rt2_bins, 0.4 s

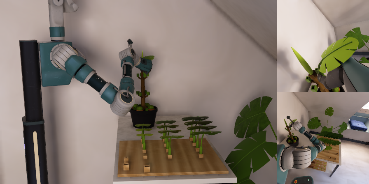R 543 53 347, 22 79 -58, 96 -27 0, 0, tips 15 36 124, 16 59 125, 7 45 63, -10 43 56, -22 42 51. Base. Camera -197 -1810 594, 35 92 -19, 93 -36 -2

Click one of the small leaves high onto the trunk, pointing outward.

0 128 128 127 128 128 128 255 128 125 130 128 129 129 128 128 128 128 128 128 128 128 128 128 128 128
